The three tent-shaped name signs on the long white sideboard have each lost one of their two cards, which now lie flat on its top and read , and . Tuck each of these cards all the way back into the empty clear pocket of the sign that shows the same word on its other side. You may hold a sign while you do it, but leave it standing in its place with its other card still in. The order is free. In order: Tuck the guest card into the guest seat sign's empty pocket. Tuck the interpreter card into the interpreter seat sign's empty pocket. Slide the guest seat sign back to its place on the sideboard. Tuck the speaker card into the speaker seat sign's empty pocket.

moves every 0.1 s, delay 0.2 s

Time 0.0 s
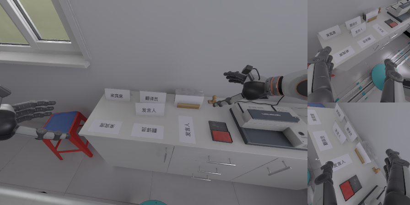C546 R573580345456562564552459575126t500425645i523574647m500574647r477574647e641596258 L419576301549567555573503431126t500576645i523426647m500426647r477426647e349588217

hold
B500503500
B500509500
B500518500
B500528500
B500537500
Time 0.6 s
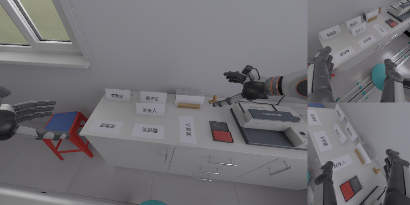C546 R572580345456562564552459575126t500425645i523574647m500574647r477574647e641596258 L419576301549568555573503432126t500576645i523426647m500426647r477426647e349588217

B500544499
B500551499
B500557499
B500562500
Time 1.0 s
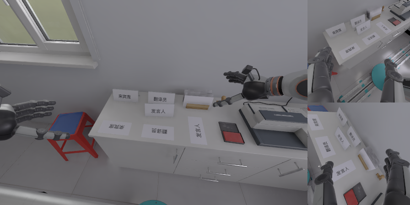C546 R573580345456562564552459575126t500425645i523574647m500574647r477574647e643596258 L419576301549567555573503432126t500576645i523426647m500426647r477426647e352588217

B499565500
B499568499
B500569499
B500569499
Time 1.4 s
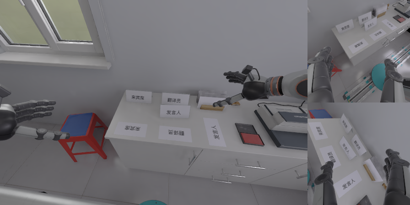C546 R573580345456562564552459575126t500425645i523574647m500574647r477574647e645596258 L419577301549567555573503431126t500576645i523426647m500426647r477426647e353588217

B500567500
B499565500
B499561500
B500556499
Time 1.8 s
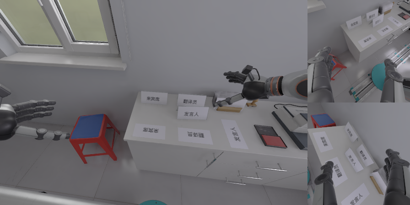C546 R573580345456562564552459575126t500425645i523574647m500574647r477574647e645596257 L419577301549567555573502431126t500576645i523426647m500426647r477426647e353588217

B500550499
B500544499
B500536500
B499527500
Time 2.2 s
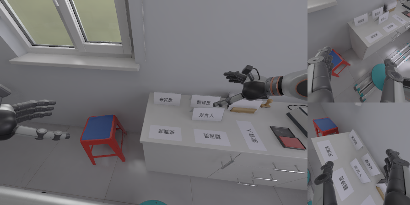C546 R573580345456563564552459575126t500425645i523574647m500574647r477574647e644596258 L419577301549567555573502431126t500576645i523426647m500426647r477426647e352588217

B499518500
B500509500
hold
hold
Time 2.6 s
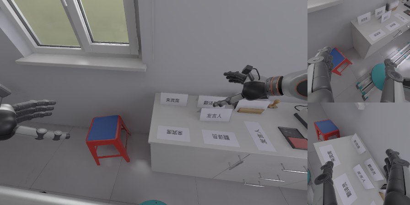C546 R573580345456562565552459575126t500425645i523574647m500574647r477574647e642596258 L419577301550567555573502431126t500576645i523426647m500426647r477426647e350588217

hold
hold
hold
hold
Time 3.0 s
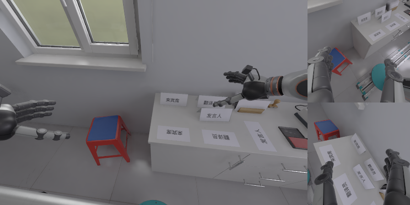C546 R573580345456562564552459575126t500425645i523574647m500574647r477574647e641596258 L419576301549567555573503431126t500576645i523426647m500426647r477426647e349588217

hold
hold
hold
L501500500499500498500
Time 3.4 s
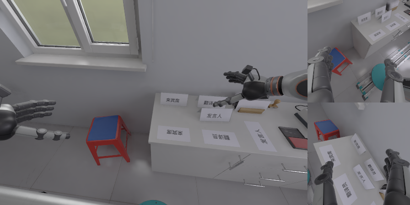C546 R573580345456562564552459575126t500425645i523574647m500574647r477574647e641596258 L419576301549567555573503431126t500576645i523426647m500426647r477426647e349588217

L504499501499500496500
L507499501498499493500
L510498501497499491500e501507502
L512497502496499488500e503509506
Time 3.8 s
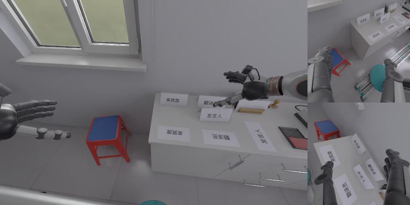C546 R573580345456562564552459575126t500425645i523574647m500574647r477574647e641596258 L420576301552566554573499432126t500576645i523426647m500426647r477426647e349588217

L514496503494499485500e502511506
L516495503493499482500e504512505
L518493503492499480500e504513505
L519491504490498477500e505514507
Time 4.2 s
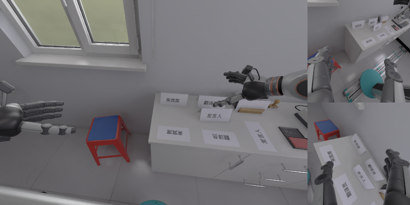C546 R573580345456562564552459575126t500425645i523574647m500574647r477574647e641596258 L426575302564558551572479434126t500576645i523426647m500426647r477426647e350591219

L520489505488498475500e506516509
L520488506486499473500e507517510
L520486506484499472500e508518511
L519484508481500470500e510520513
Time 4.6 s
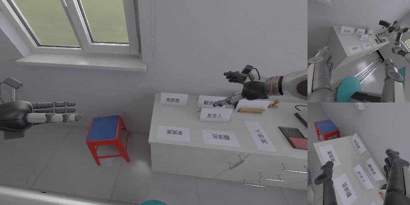C546 R573580345456562564552459575126t500425645i523574647m500574647r477574647e641596258 L435570304580541544560445442126t500576645i523426647m500426647r477426647e352597223

L518483510479501469500e510520514
L518483512476501468500e511520515
L517484514473502467500e513521517
L516485517471504467500e514521519
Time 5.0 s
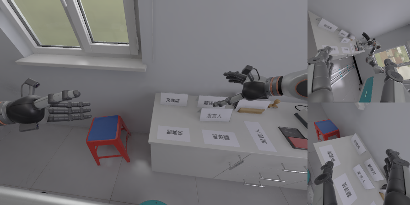C546 R573580345456562564552459575126t500425645i523574647m500574647r477574647e641596258 L444562308592513536526410465126t500576645i523426647m500426647r477426647e355604229

L516487520468506468500e514520521
L517490522465507469500e515519522
L518494525463508470500
L521499528461510471500
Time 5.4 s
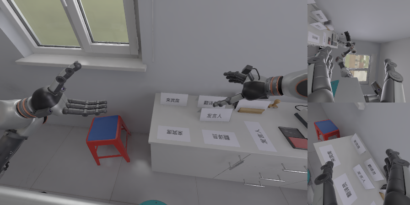C546 R573580345456563564552459575126t500425645i523574647m500574647r477574647e641596258 L451555315594482530478403510126t500576645i523426647m500426647r477426647e360613238

L525505529459512473500
L530512530457513476500
L536518529455514478500
L536522531451511479500
